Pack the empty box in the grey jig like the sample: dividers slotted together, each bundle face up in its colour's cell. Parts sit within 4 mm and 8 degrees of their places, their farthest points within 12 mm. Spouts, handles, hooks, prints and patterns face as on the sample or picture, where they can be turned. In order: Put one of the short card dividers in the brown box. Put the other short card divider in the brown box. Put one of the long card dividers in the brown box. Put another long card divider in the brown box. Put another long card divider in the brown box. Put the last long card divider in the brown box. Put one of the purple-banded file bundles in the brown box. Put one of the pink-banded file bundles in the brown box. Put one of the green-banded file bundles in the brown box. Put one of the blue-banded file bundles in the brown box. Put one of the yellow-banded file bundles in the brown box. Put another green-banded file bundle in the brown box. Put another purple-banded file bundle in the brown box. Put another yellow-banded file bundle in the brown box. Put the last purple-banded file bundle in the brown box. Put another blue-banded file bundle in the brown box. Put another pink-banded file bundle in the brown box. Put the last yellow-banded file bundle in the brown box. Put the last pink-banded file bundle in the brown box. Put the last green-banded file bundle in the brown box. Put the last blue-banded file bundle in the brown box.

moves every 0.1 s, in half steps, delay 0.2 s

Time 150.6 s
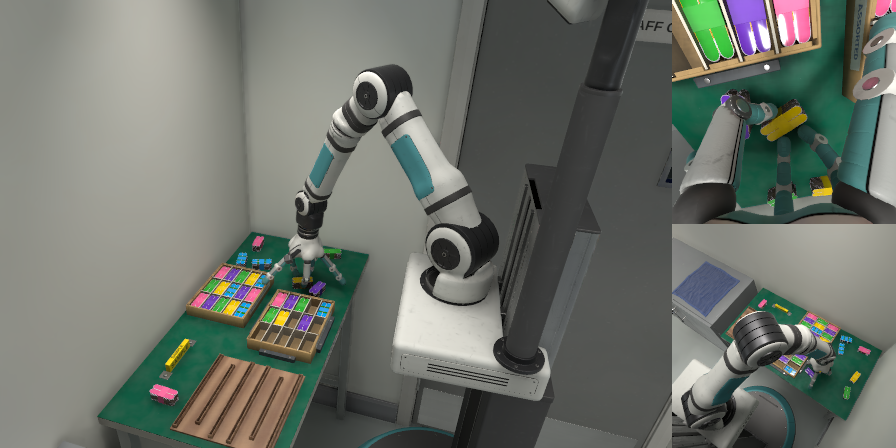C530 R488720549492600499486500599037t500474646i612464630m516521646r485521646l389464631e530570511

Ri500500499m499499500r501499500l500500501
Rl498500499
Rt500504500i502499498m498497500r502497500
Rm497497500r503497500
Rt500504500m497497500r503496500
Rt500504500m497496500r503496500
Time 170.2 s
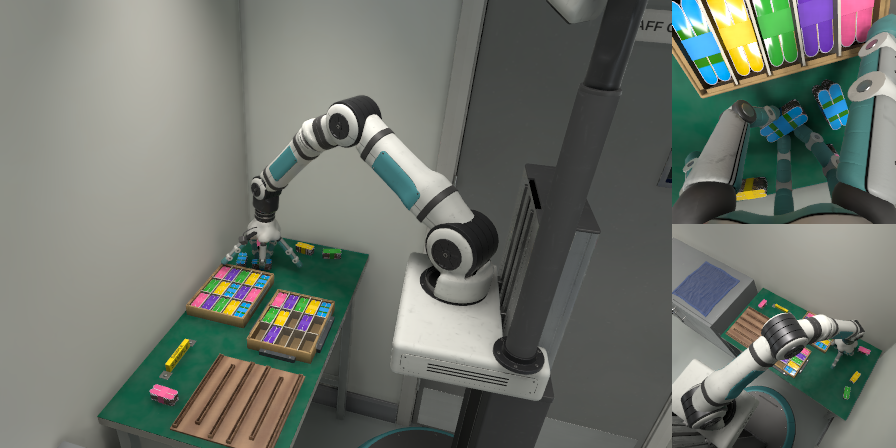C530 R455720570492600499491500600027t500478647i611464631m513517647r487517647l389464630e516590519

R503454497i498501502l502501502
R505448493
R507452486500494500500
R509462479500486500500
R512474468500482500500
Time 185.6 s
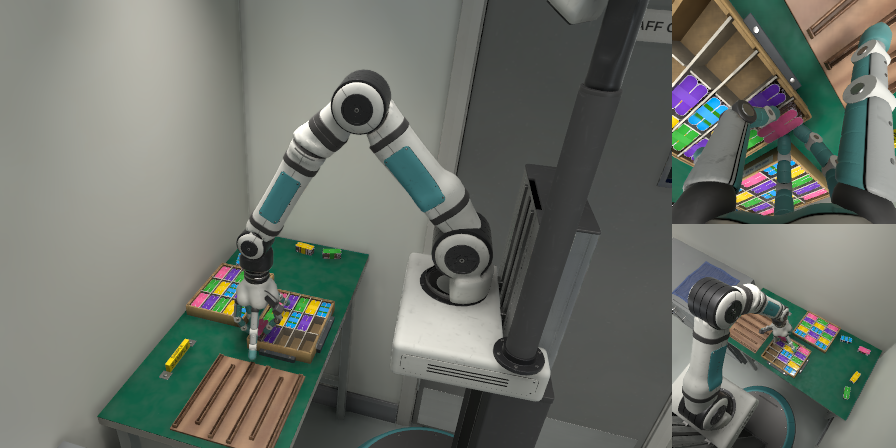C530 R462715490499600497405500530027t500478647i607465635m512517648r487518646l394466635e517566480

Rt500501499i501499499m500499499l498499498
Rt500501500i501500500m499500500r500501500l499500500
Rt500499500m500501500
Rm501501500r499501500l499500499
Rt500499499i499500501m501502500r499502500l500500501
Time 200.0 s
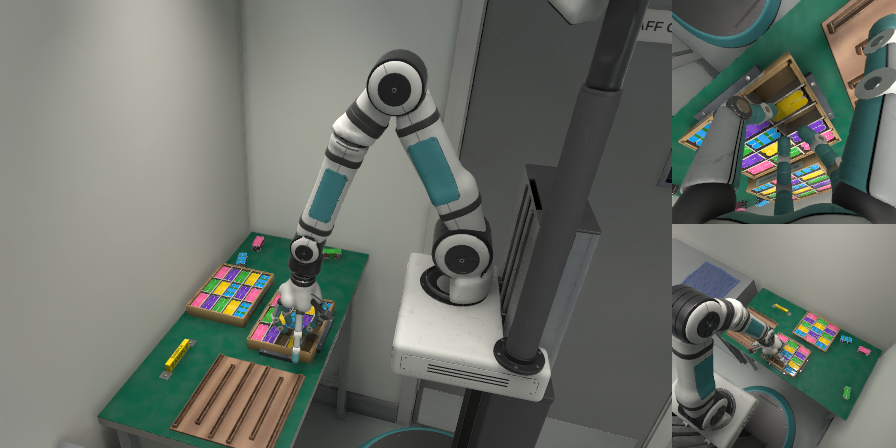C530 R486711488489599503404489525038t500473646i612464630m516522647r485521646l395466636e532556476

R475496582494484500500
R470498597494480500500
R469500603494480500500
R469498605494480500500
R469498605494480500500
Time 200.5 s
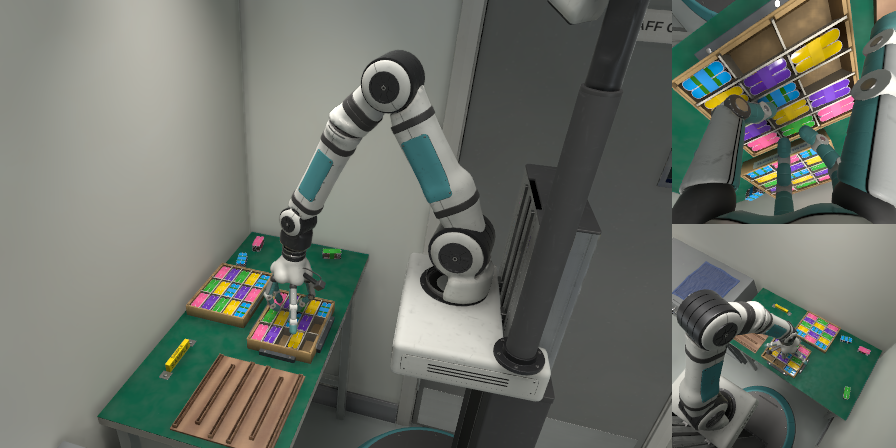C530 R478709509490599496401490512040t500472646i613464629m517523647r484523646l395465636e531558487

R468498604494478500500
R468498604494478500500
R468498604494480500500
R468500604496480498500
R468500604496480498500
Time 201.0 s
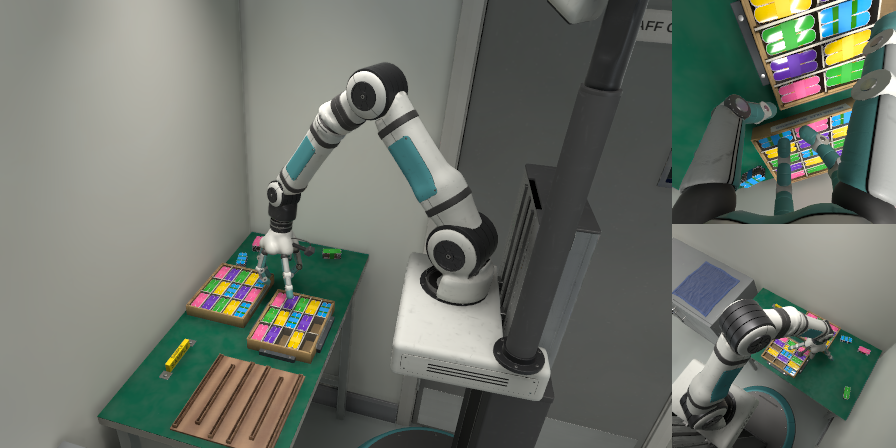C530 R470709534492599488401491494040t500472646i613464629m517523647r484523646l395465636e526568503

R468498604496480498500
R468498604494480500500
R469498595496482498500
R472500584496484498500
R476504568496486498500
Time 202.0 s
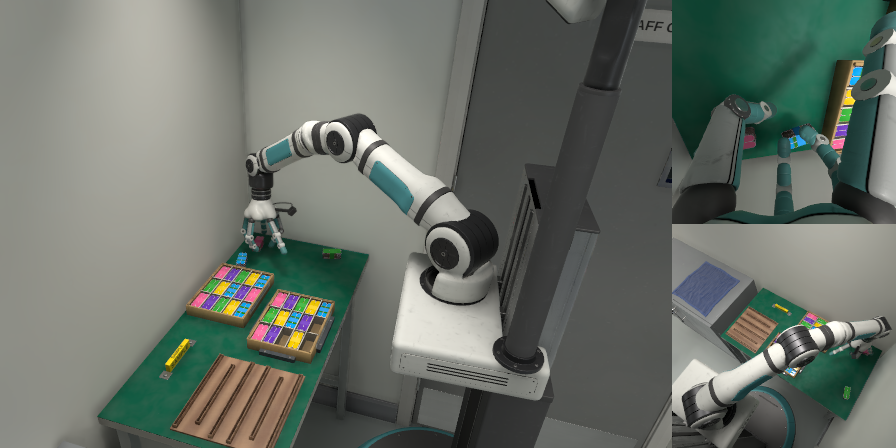C530 R455713579502597477407493464040t500472646i613464629m517523647r484523646l395465636e516603527

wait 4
R500498497
hold
hold
R500510500
R501522502
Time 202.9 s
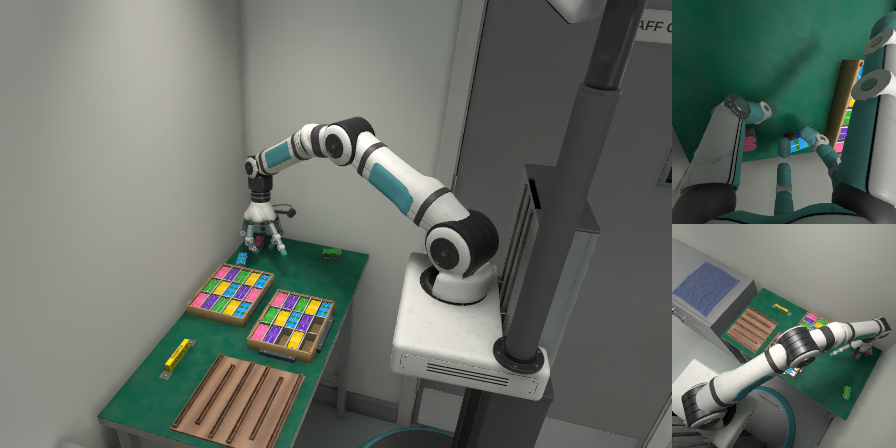C530 R454714580502597478407493463040t500472646i613464629m517523647r484523646l395465636e515605528

R503520492
R506512479l495499495
R504504468
R506500461
R506498464l496499496
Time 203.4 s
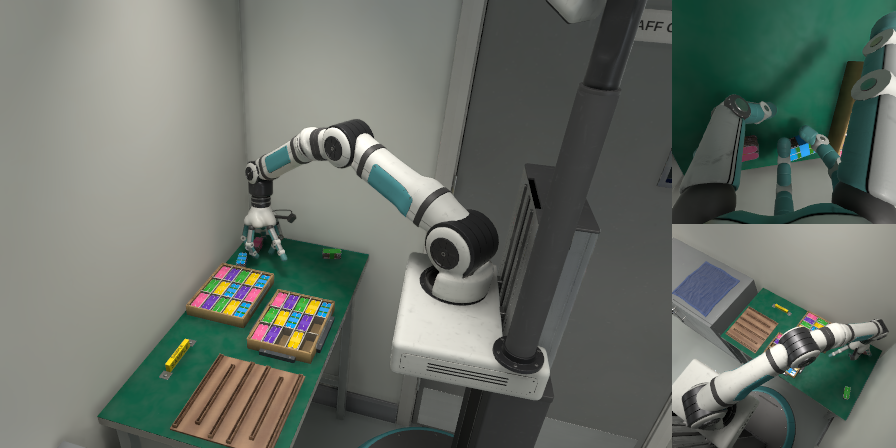C530 R455718578502597478407493463040t500472646i613464629m517523647r484523646l394465635e514606528

R505494472
R504482486
R502468499500502500500
R496464511503510500500
R493466522506522500500
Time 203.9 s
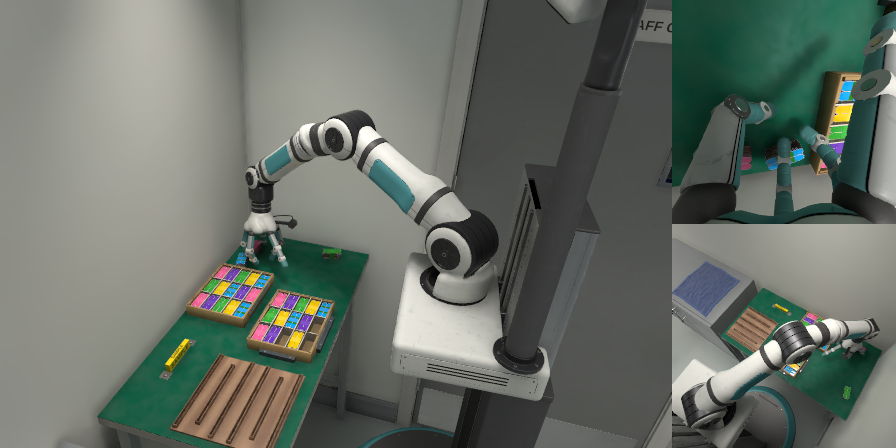C530 R456717571502597478407493463040t500472646i613464629m517523647r484523646l394465635e515599525

R490474532508540501500
R487486537510554499500
R485492541513560497500
R484496543513562494500
R482500544513564494500
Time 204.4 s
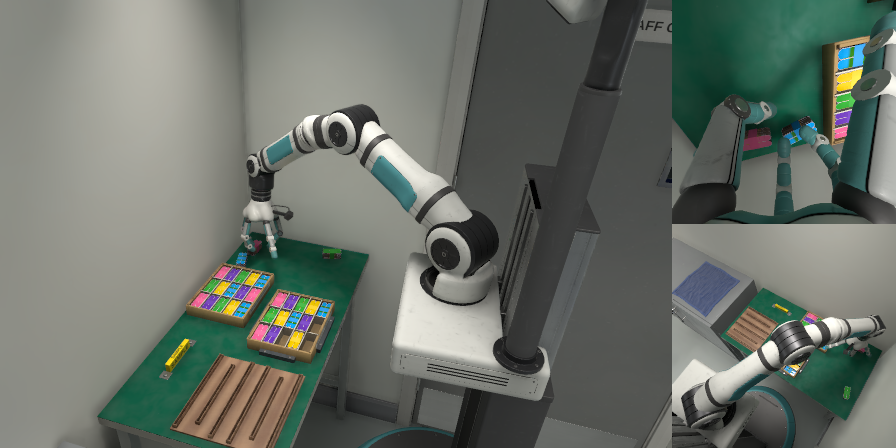C530 R453710578496599484401495490040t500472646i613464629m517523647r484523646l394466635e516596525

R481506543513564494500
R486514536512558492500
R491520526509550492500
R495524515505532496500
R498522507502514499500
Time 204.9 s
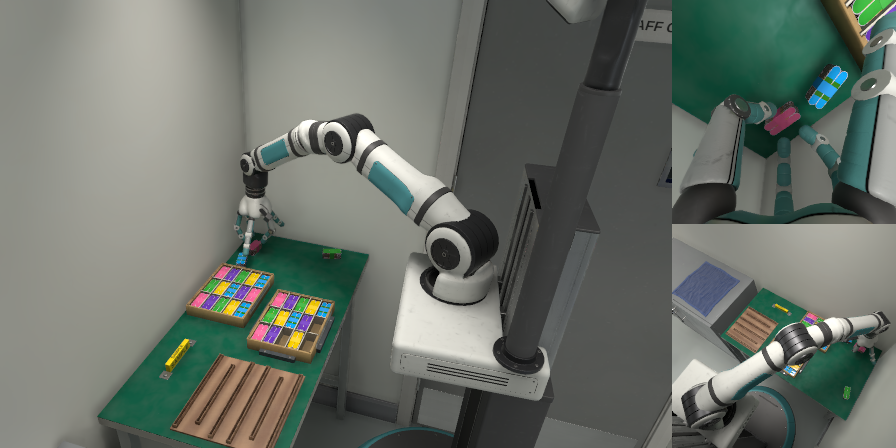C530 R448712590498600498411499546040t500472646i613464629m517523647r484523646l394466635e514603526

R501514502
R502502499
hold
hold
R502484496
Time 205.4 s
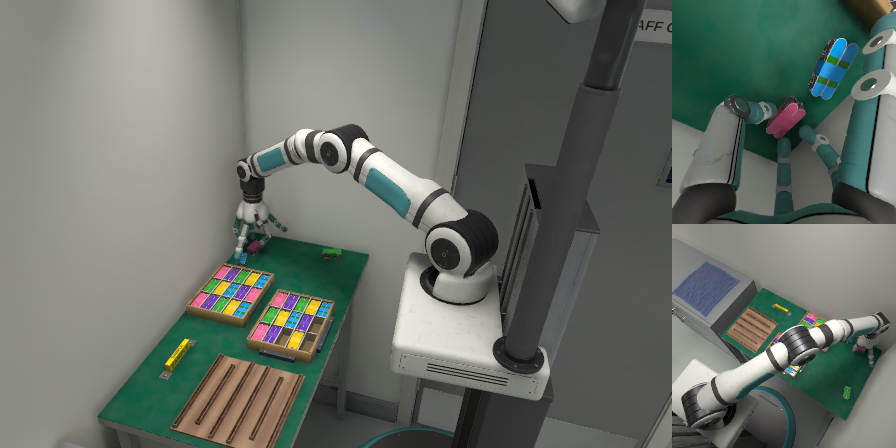C530 R447717592500600500419500559040t500472646i613464629m517523647r484523646l394466635e512609527

R503472495
R504468489498490501500
R505476485497480503500
R507482484497472505500
R507486484497466505500
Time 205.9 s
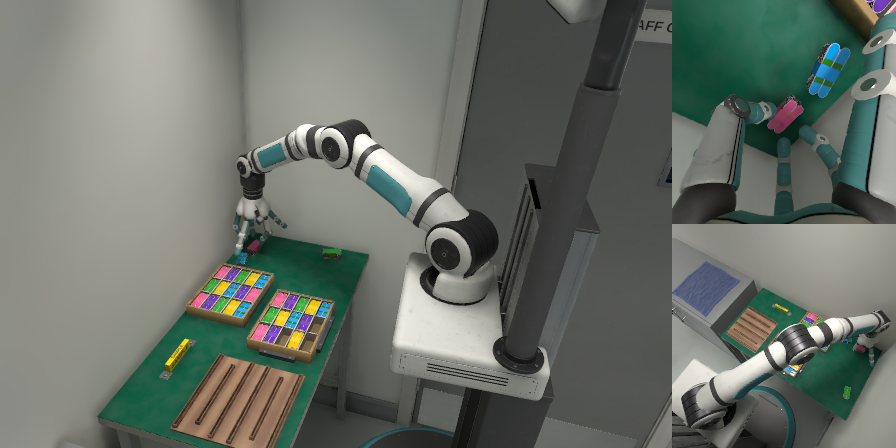C530 R447713591499600500419500558040t500472646i613464629m517523647r484523646l394466635e513605526

R506488482494464505500
R507492481494464505500
R507496481494464505500
R506496479494464502500
R506498479493466501500
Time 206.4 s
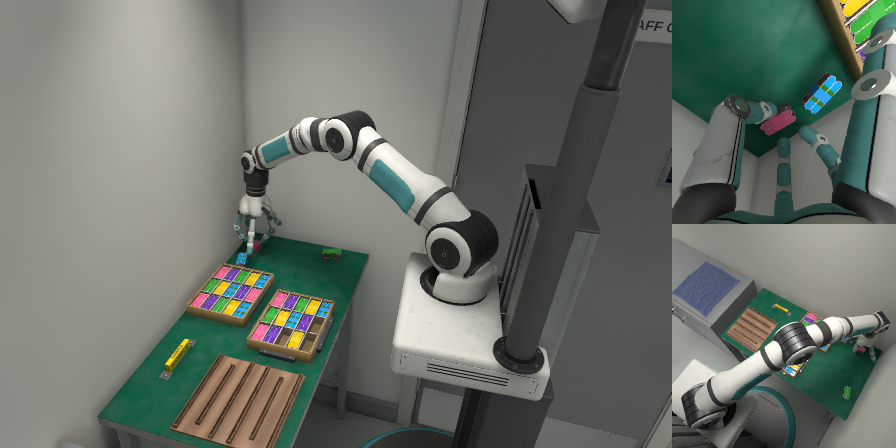C530 R449709586495600494404497529040t500472646i613464629m517523647r484523646l394466635e515600525

R506498479493466504500
R507498481493464504500
R507498481491464502500
R507498481493464501500
R506500479493464501500
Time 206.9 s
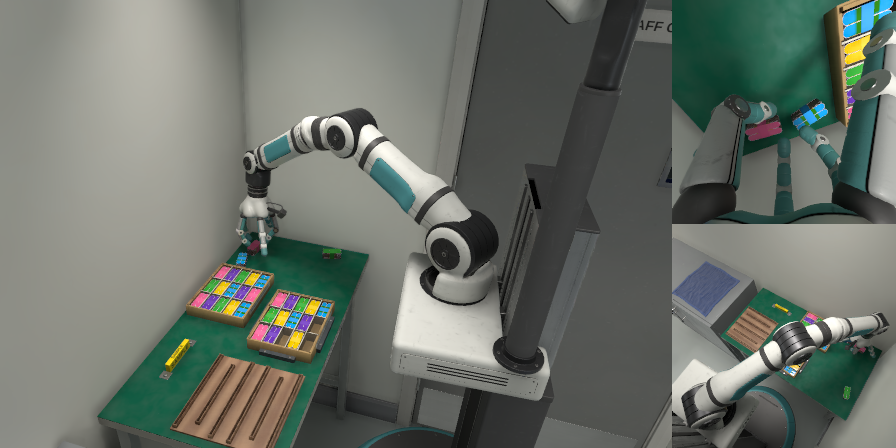C530 R450709581496599486400495495040t500472646i613464629m517523647r484523646l394466635e516599525

R506500479493464501500
R504502480492464499500
R506504482492464499500
R504508483493466498500
R504510486493468498500
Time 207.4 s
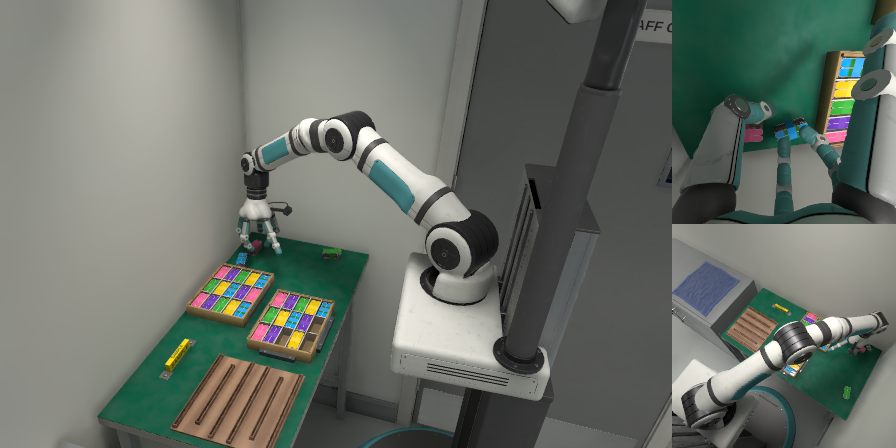C530 R452710576502598478408493462040t500472646i613464629m517523647r484523646l394466635e514601525

R503510492494470500500
R502508496497482500500
hold
hold
R502496499500500500500
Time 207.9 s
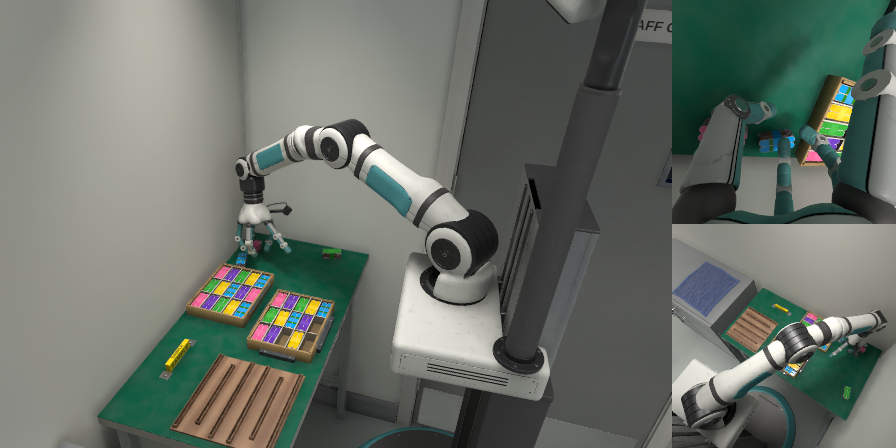C530 R452713573509596475421491439040t500472646i613464629m517523647r484523646l394466635e512606526

hold
R502496499500502500500
R501490502503512500500
R499482508507522502500
R497482515508530503500
R497486521507534502500
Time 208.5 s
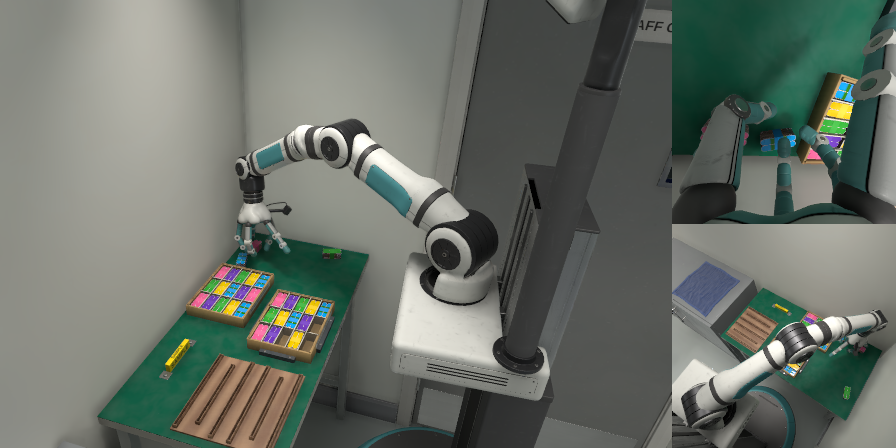C530 R452711574508597475418492444040t500472646i613464629m517523647r484523646l394466635e512605526

R495492525508536501500
R495494525511536501500
R495496525510534499500
R494496524510534499500
R494500524510534499500
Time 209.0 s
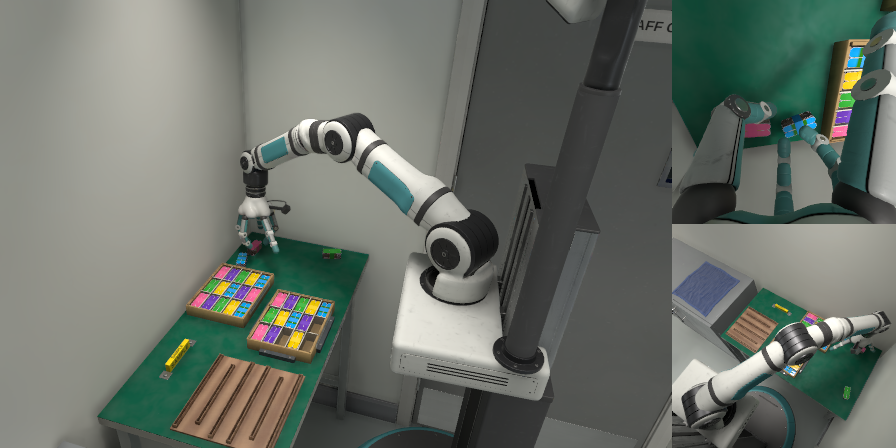C530 R450709580500598483404495472040t500472646i613464629m517523647r484523646l394466635e514602526

R494498524510536499500
R494500524509536498500
R492502525509534498500
R494506524510534497500
R494510521509534495500
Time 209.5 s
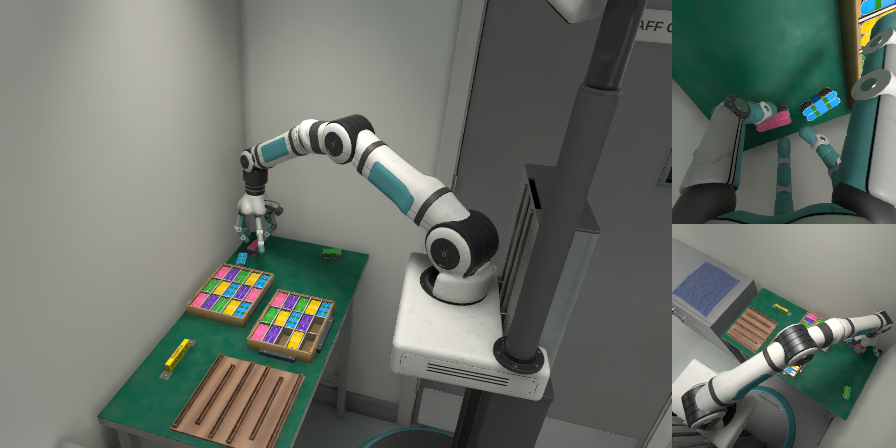C530 R448710588497600492400497505040t500472646i613464629m517523647r484523646l394466635e514603527

R495516515507534496500
R496520511507532496500
R500522506505522496500
R500520503
R503514500
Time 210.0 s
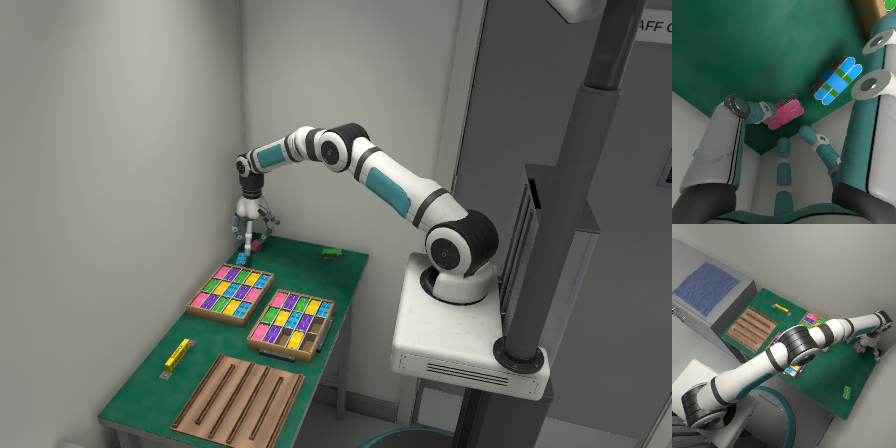C530 R446714593500600499406500535040t500472646i613464629m517523647r484523646l394466635e512608527

hold
hold
hold
R500504497
R499510498501500502500t500501500m499499500r500499500l493498494
R499512498
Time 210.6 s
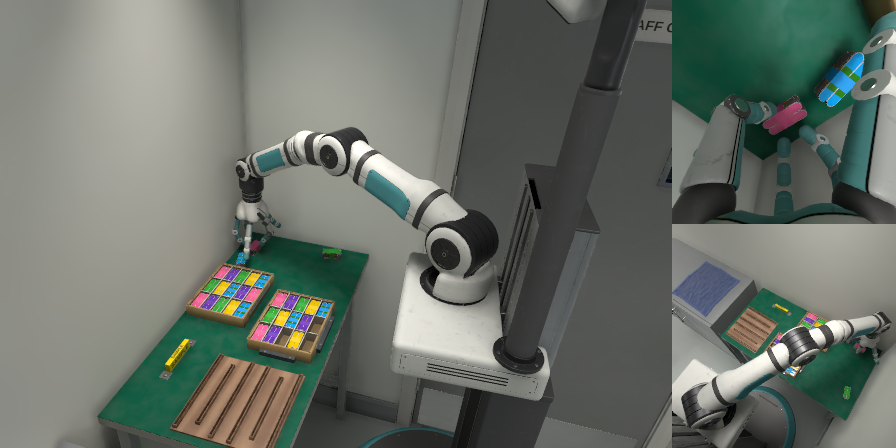C530 R446717593500600500407500536040t500472646i613464629m517523647r484523646l394466635e512611528

R502510499i499500501l495499496
Rt500502500i500500499m499499500r501499500l497499497
Ri499500500l499500499
R502498499t500501500i501500499m499499500l499499499
Rt500503500m497496500r502497500
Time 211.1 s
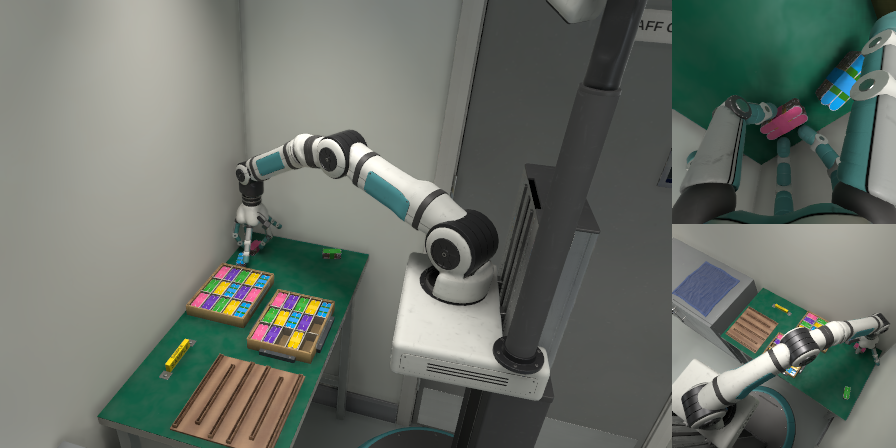C530 R446720593500600500407500536038t500473646i612464630m516522647r484522646l388464630e511613528

Rt500504500m497496500r503497500
Rt500504500m497496500r503497500
Rt500505500m497496500r503497500
Rt500501500m497495500r502496500
Rm499499499r500499500
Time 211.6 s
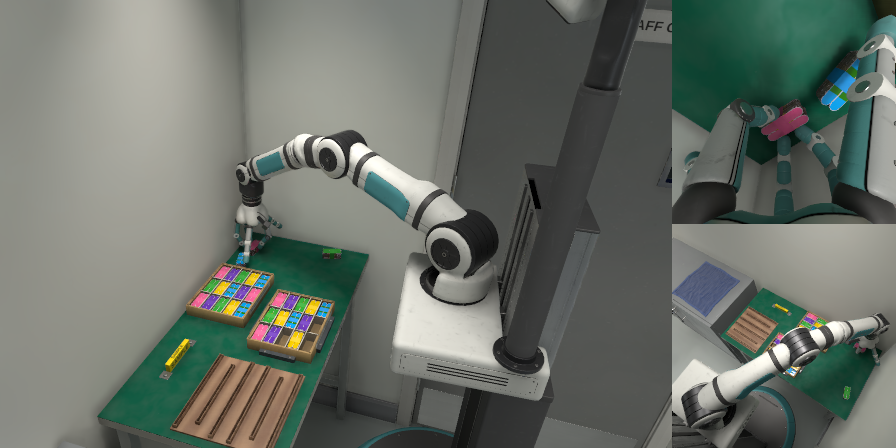C530 R446720593499600500407500536029t500478647i611464631m513518647r487519646l387463629e511613528

Rt500502499i501499499m499498498r500499499l501501501
R503496497i500499500l502501502
R503480497
R502462499i499500501l502501502
R502450496
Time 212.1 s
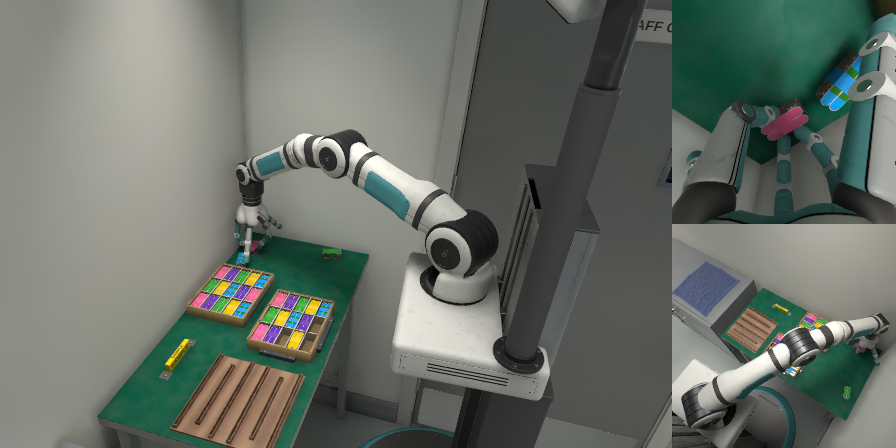C530 R446719593500600500407500536027t500478647i611464631m512517647r487518646l389464631e512613528

R505448490
R510454481
R515462474
R520474465
R526486451
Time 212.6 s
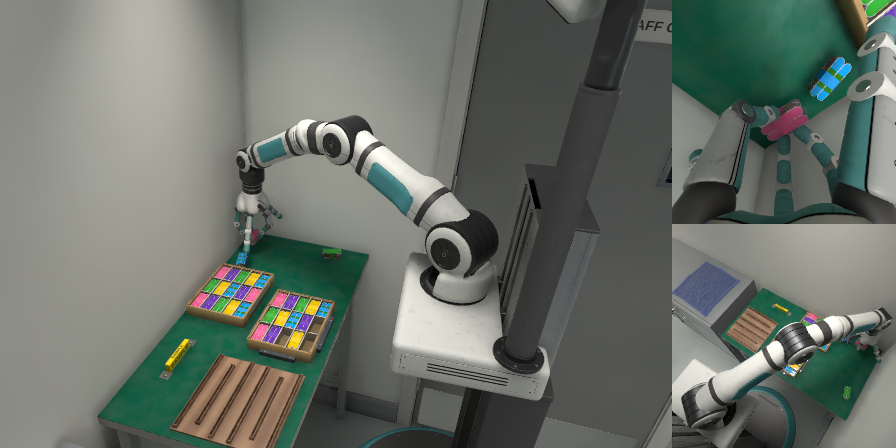C530 R447708591499600500407499537027t500478647i610464632m512517647r487518646l390465632e513603526

R536494432499498498500
R545496414
R550496405500496500500
R553496402
R554498401
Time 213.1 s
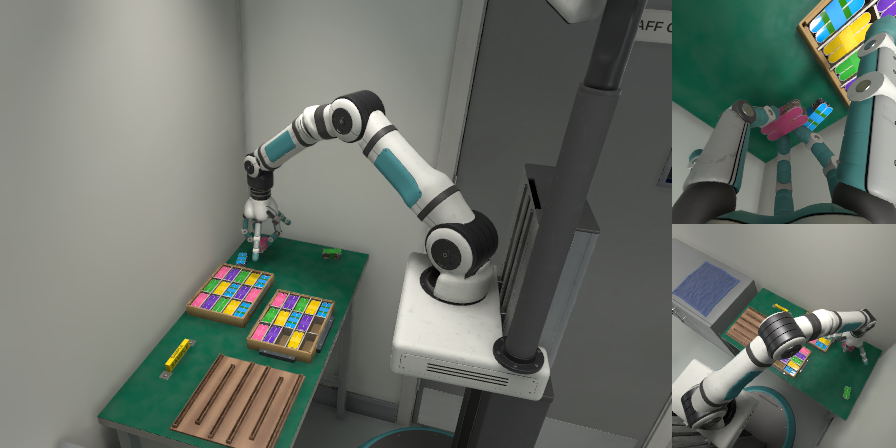C530 R457705574500600500406500535027t500478647i610464632m512517647r487518646l390465632e518586518

R554500401499498498500
R553500402499496498500
R553498402
R553498402499498498500
R553498402499498498500
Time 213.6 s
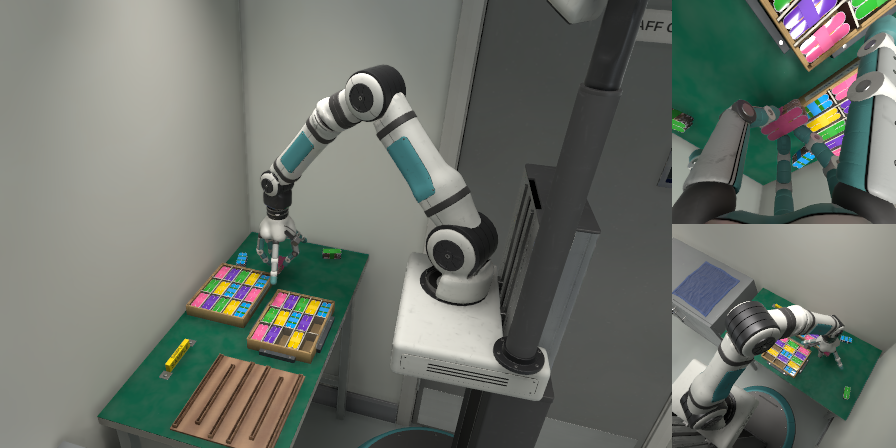C530 R471705547500600501405499533027t500478647i610464632m512517647r487518646l390465632e525569505

R553498402500496500500
R553498402
R554500403497498500500
R553500405497498500500
R548500414
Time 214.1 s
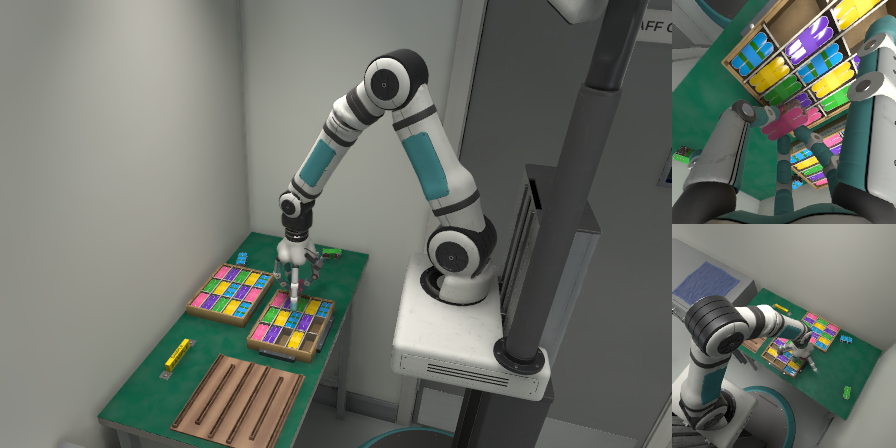C530 R486705520500600501405499531027t500478647i610464632m512517647r487518646l390465632e533558492

R540502426499498498500
R533508443
R525514458500498500500
R515520477498498501500
R508520491
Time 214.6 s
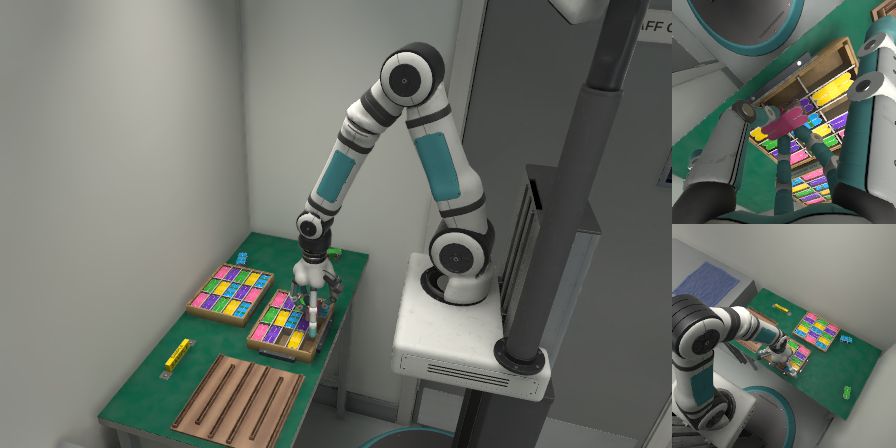C530 R497707500500600501404500529027t500478647i610464632m512517647r487518646l390465632e539553482

R503512497
R502504499
hold
hold
hold
hold
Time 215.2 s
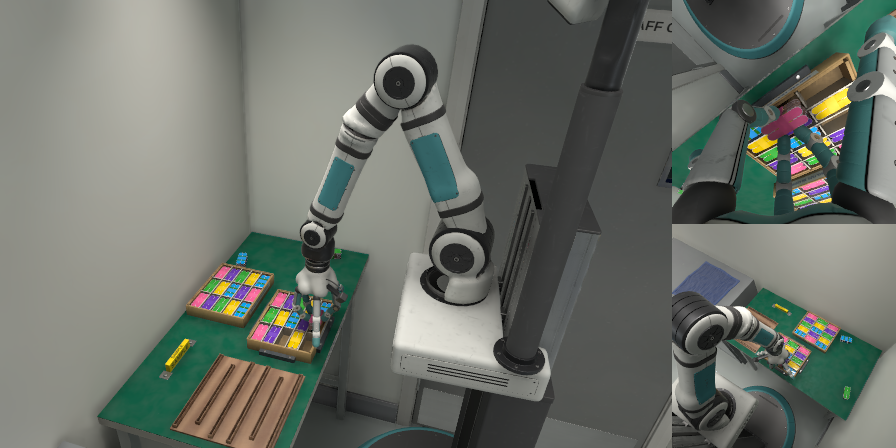C530 R498710498500600500404500528027t500478647i610464632m512517647r487518646l390465632e536555482

R503498503
R501500504
hold
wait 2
R503502500500502494500
R501506502498504489500
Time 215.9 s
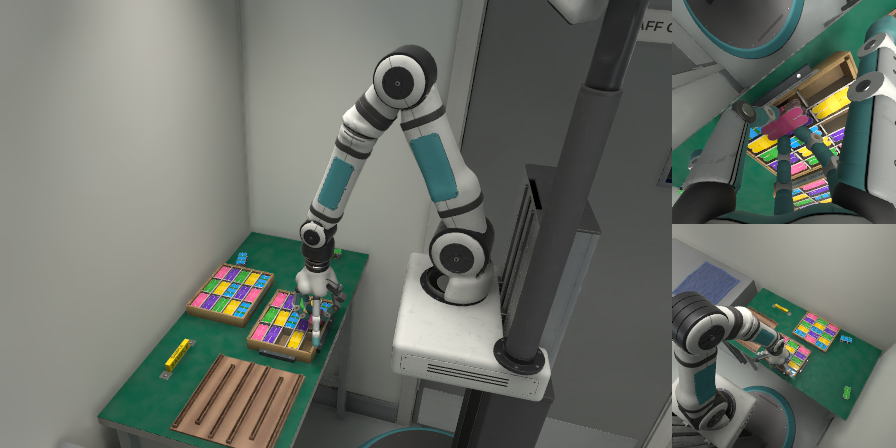C530 R498711498500600500404500528027t500478647i610464632m512517647r487518646l390465632e536555482

R501508502
R501510502
R503512500
R500514500
R500512500
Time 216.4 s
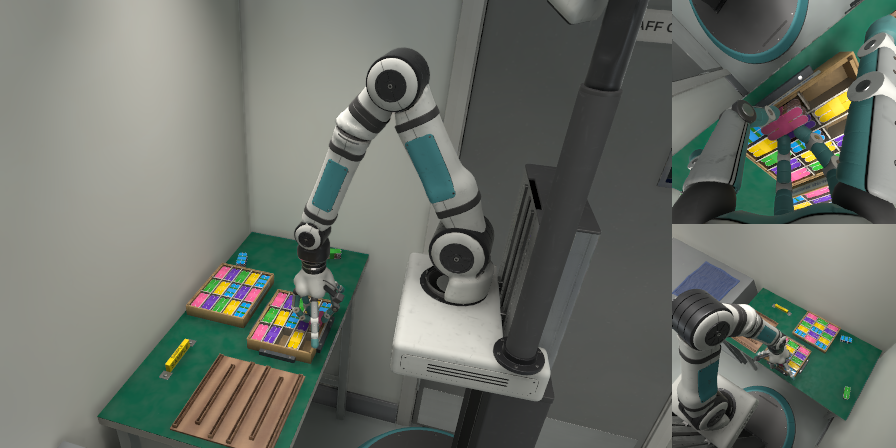C530 R498712498505600499405505530027t500478647i610464632m512517647r487518646l390465632e533557483

R503510500
R503506500
hold
hold
Rt500501499m500499500
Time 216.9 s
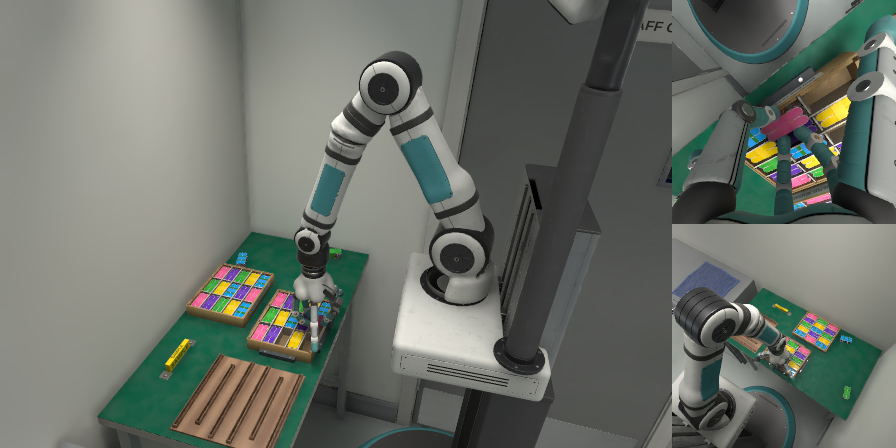C530 R498715498505600499405505530027t500478647i610464632m512517647r487518646l390465632e530558485

Rt500499500m500499500r500499500
Rm500501500r500501500
Rt500499500m501501500r499501500
Rt500499500m501502500r499502500
Rt500498500m502502500r498502500
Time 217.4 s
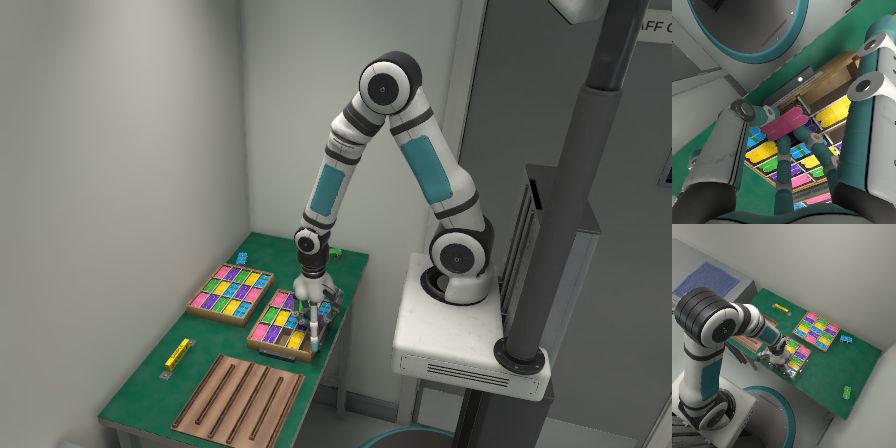C530 R498715498505600499405505530028t500478647i610464632m512517646r487518646l390465632e530558485

R503502500t500496500m502503500r498503500
Rt500496501m502503501r498503500
R504494502m502503501r499501500
R504480505500504500500t500499501m502504502r500499501
R503472513500508500500t500498500i501500499m503504501r499501500l499500499
